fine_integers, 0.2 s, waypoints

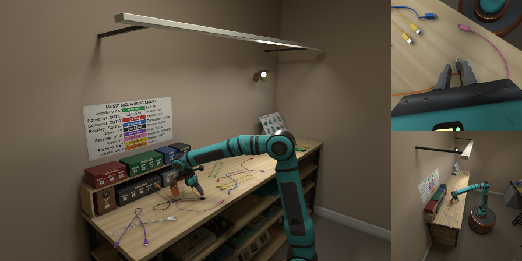R 621 34 49, -41 -33 -85, -62 78 0, 28. Camera -100 1122 733, 55 -80 -24, -82 -57 -1
62107,3448,4859,8605,-24605,2501,2787

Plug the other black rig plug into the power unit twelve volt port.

62092,3461,4497,8621,-24602,2502,2787
